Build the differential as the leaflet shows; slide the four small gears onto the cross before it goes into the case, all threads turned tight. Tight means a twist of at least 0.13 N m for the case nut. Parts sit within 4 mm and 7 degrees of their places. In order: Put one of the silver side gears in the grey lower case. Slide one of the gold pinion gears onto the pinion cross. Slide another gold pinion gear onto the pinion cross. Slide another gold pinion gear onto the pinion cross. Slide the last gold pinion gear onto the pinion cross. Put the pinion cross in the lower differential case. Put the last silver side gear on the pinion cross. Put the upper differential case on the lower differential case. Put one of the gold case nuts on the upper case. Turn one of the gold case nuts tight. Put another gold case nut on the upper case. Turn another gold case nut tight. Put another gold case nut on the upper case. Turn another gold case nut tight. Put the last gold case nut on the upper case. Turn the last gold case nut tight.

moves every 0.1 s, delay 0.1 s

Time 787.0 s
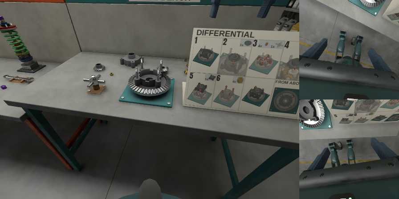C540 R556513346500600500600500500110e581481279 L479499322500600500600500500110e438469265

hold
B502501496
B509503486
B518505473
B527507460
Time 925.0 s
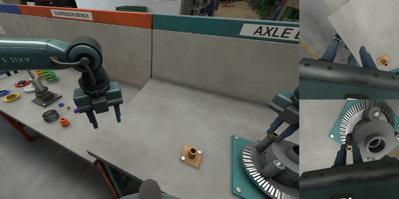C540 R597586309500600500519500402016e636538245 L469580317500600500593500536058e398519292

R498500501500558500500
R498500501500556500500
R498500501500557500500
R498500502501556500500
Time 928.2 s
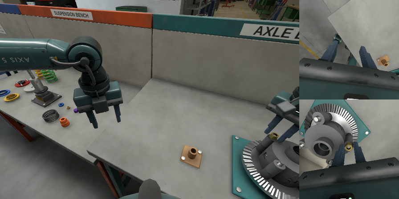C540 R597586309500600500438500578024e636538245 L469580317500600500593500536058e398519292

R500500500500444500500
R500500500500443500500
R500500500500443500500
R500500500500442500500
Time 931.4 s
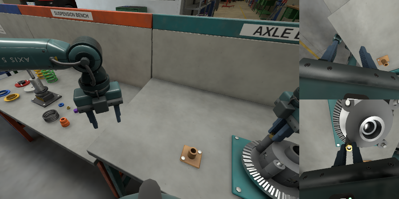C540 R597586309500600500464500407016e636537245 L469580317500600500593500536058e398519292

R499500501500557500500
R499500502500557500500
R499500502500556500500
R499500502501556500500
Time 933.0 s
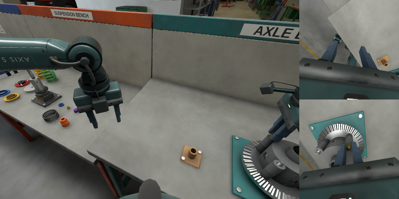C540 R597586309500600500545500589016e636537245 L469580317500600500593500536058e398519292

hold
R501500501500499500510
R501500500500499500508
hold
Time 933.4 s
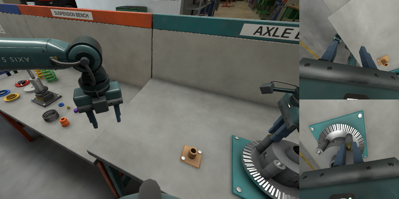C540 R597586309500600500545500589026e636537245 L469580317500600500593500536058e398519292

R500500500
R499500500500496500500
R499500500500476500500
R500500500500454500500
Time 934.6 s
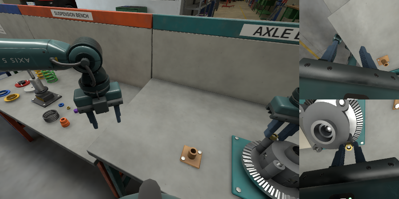C540 R597587309500600500401500514024e636538245 L469580317500600500593500536058e398519292

R500500500500444500500
R500500501500443500500
R500500500500443500500e500497499 Le500500499
R500500500500444500500
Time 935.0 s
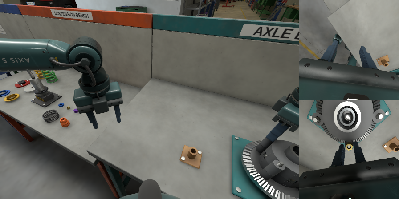C540 R597587309500600500425500433024e636537245 L469580317500600500593500536058e398519292

R500499500501443500500
R500501500500443500500
R500500500500443500500
R500500500500443500500
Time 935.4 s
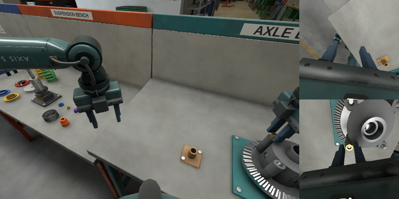C540 R597586309500600500503500400024e636537245 L469580317500600500593500536058e398518292

R500500500500443500500
R500500500500443500500
R500500500500443500500
R500500500500444500500
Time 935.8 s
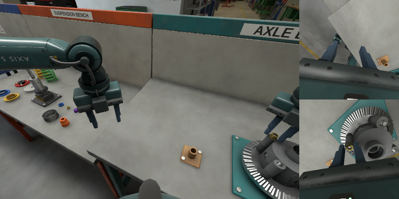C540 R597586309500600500571500430024e636537245 L469580317500600500593500536058e398518292

R500500500500443500500e499498500
R500500500500446500476
R500500500500467500500
R500500500500488500500
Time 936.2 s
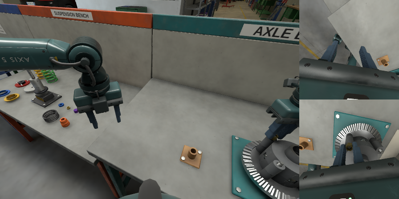C540 R597587309500600500600500502017e636537245 L469580317500600500593500536058e398519292

hold
R500500500500504500500
R500500500500524500500
R500500500500545500500
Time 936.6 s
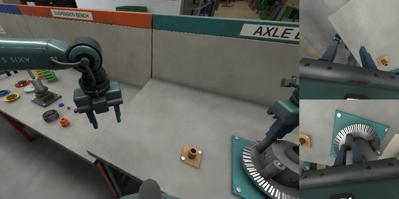C540 R597586309500600500600500499016e636537245 L469580317500600500593500536058e398519292

R499500500500553500500
R499500500500555500500
R499500500500555500500
R499500500500554500500
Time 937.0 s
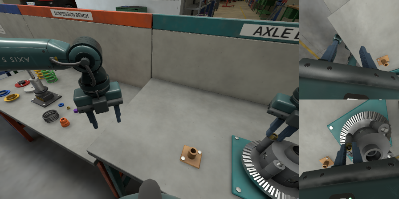C540 R597587309500600500561500420016e636538245 L469580317500600500593500536058e398519292

R499500501500555500500e500497500 Le501500500
R499500501500555500500
R499500501500554500500
R499500501500555500500
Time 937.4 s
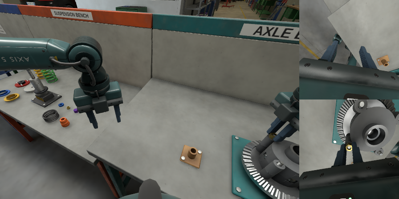C540 R597586309500600500482500402016e636537245 L469580317500600500593500536058e398518292

R499500501500556500500
R499500501500555500500
R499500501500556500500
R499500502500555500500
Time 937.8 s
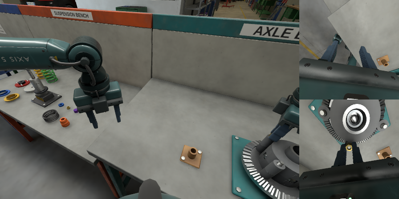C540 R597586309500600500420500440016e636537245 L469580317500600500593500536058e398518292

R499500502501554500500
R499500502501555500500
R500500502501555500500e500497500 Le500501500
R500500502500555500500
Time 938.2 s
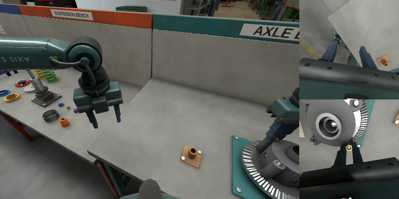C540 R597586309500600500404500529016e636537245 L469580317500600500593500536058e398518292

R500500502500555500500
R500500502500553500500
R500500502500544500500
R500500502500534500500
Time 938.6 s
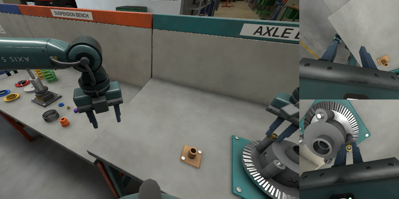C540 R597586309500600499451501587016e636537245 L469580317500600500593500536058e398519292

R500500501501529499500
R500500501501527499500
R500500501500517500500
hold
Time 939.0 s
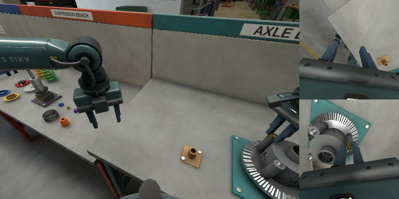C540 R597586309501600500484500599018e636537246 L469580317500600500593500536058e398519292

hold
R500500501500501500510
R500500501500501500509
hold
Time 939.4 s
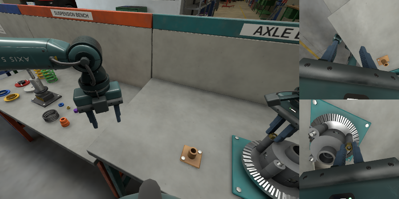C540 R597586309500600500485500599027e636537246 L469580317500600500593500536058e398519292

hold
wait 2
R500490500
R499480500500498500500
R495473502500493500500
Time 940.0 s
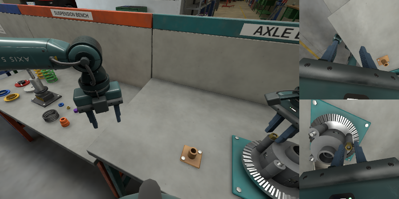C540 R597583309500600500485500599027e635536246 L469580317500600500593500536058e398518292

R490472505500486500505e497488511
R481480511500472500500
R473491515500460500500
R469497517500455500500
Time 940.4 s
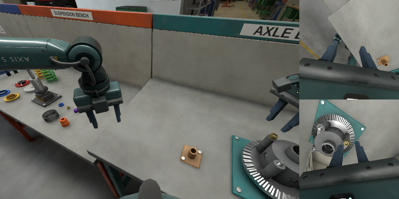C540 R590574313500600500454500589032e633531255 L469580317500600500593500536058e398519292

R468498518500453500500
R468498518500452500500e486487530
R468498517500452501500
R469498517500453501500
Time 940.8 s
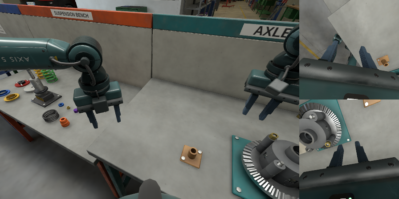C540 R578573320501600500410501545032e628527265 L469580317500600500593500536058e398518292

R471499516500456500500
R478499512500467500500
R486499508500478501500
R494499504500490501500
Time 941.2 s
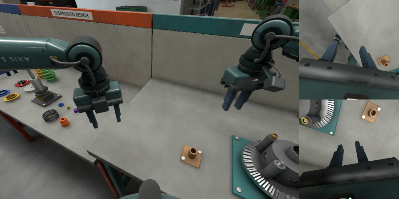C540 R565572327500600499402500479032e621525278 L469580317500600500593500536058e398518292

R498500501
R500500500501500500500
hold
hold
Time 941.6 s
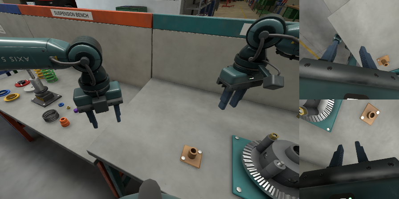C540 R564572327500600500404499473032e620525278 L469580317500600500593500536058e398518292

R500497500e499494500 L500497500e500499501
R500491500e499488500 L500491500e500493501
R500484500e500483500 L500484500e500485501
R500479500e500479501 L500479500e500479500
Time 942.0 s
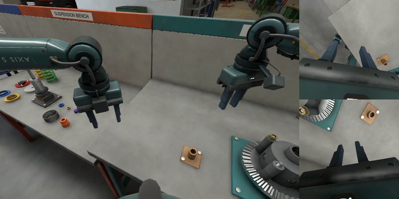C540 R564572327500600500404500474032e620523278 L469580317500600500593500536058e398518292

R500475500e499476500 L500475500e500476500
R500473499e499476500 L500473500e500476499
R500476499e499479500 L500476500e500478500
R500479500e499479501 L500479500e500479500
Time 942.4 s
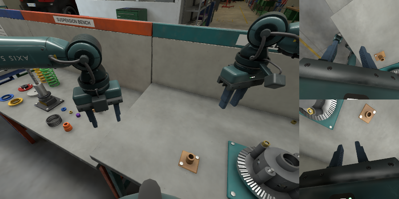C540 R564570327500600500404500474032e620522278 L469578317500600500593500536058e398517292

R500480500e499479501 L500479500e500479500
R500479500e499479501 L500479500e500479500
R500478500e499478501 L500478500e500479500
R500479500e500479500 L500480500e500480500
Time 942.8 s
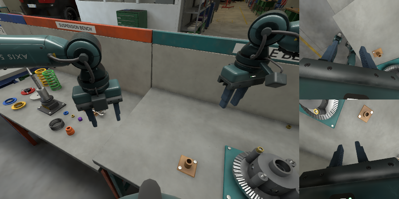C540 R564570327500600500404500474032e620522278 L469578317500600500593500536058e398518292

R500480500e500480500 L500481501e500480500
R500481500e500481501 L500481500e500480500
R500482500e500480501 L500481500e500479500
R500484500e500480500 L500484500e500480501
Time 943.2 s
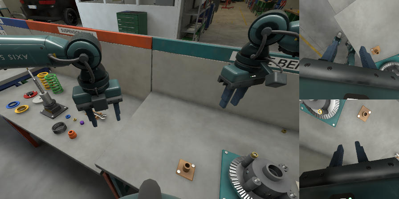C540 R564571327500600500404500474032e620523278 L469578317500600500593500536058e398517292

R500490500e500486500 L500490500e500487501
hold
hold
hold
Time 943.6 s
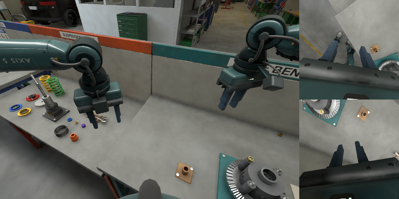C540 R564572327500600500404500474032e620524278 L469580317500600500593500536058e398520292

hold
hold
hold
B498498502
B494494506
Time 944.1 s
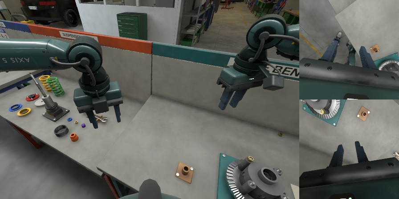C540 R564572327500600500404500474032e620524278 L469580317500600500593500536058e398519292

B490490511
B486486516
B483483520
B480479523
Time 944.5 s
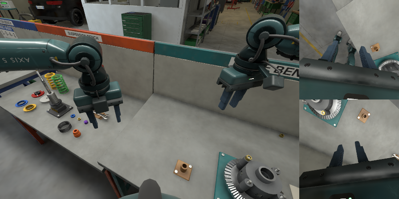C540 R564572327500600500404500474032e620524278 L469580317500600500593500536058e398519292

B476476526
B474473529
B471470533
B469468535
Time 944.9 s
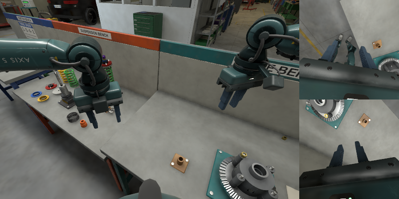C540 R564572327500600500404500474032e620524278 L469580317500600500593500536058e398519292

B468466537
B466464540
B465463541
B464462541
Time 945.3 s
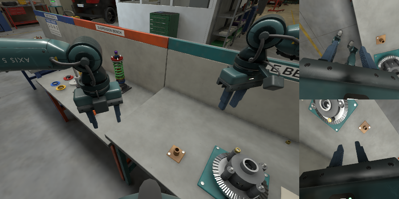C540 R564572327500600500404500474032e620524278 L469580317500600500593500536058e398519292

B463461543
B463461543
B463461542
B463462542
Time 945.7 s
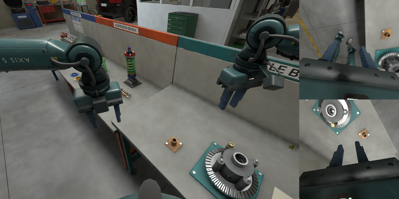C540 R564572327500600500404500474032e619524279 L469580317500600500593500536058e397519296

B465464540
B466465539
B467465538
B469468535
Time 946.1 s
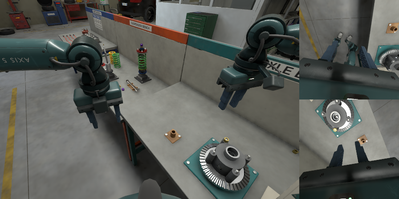C540 R564572327500600500404500474032e619524278 L469580317500600500593500536058e397519296

B472470533
B475474529
B477476526
B480480523
